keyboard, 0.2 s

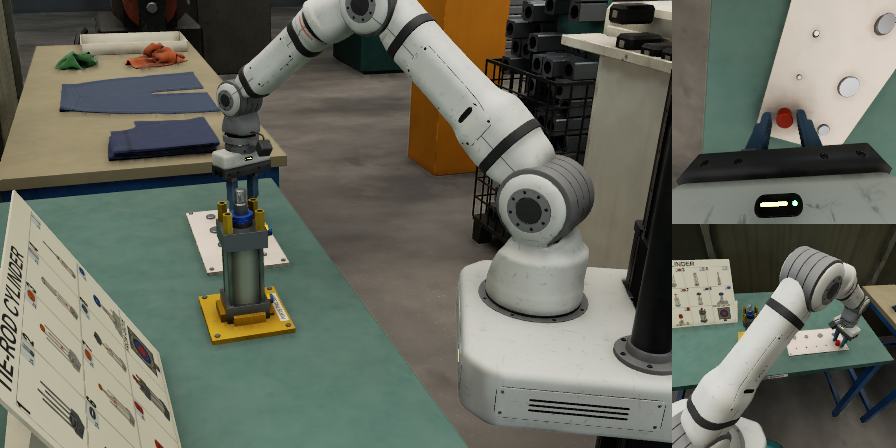R -182 545 1387, 0 100 -1, -74 -1 -67, 34. Base. Camera 573, 0 39 92, 100 -1 0

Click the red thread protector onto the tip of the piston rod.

> x23
